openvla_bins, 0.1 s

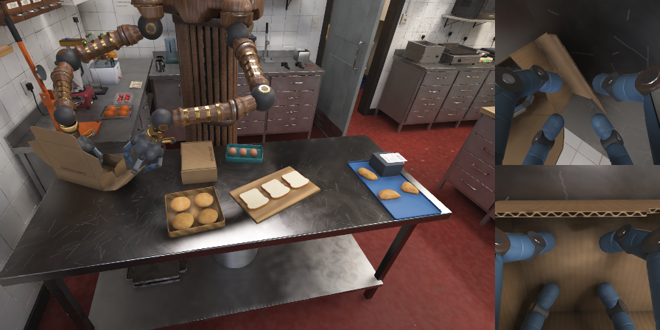R -794 18 1313, -4 81 59, 46 54 -71, 77, tips 0 -48 179, 47 0 179, 1 48 179, -47 0 179. L -475 -5 1168, -55 58 60, 83 46 32, 56, tips 0 37 179, 38 0 179, 0 -38 179, -38 0 179. Base. Camera 1723, 4 -81 -59

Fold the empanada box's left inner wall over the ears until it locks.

128 128 128 128 128 128 79 128 128 128 128 128 128 128 128 128 128 128 128 130 130 129 132 123 125 73 128 128 128 128 128 128 128 128 128 128 128 128 128 128 128
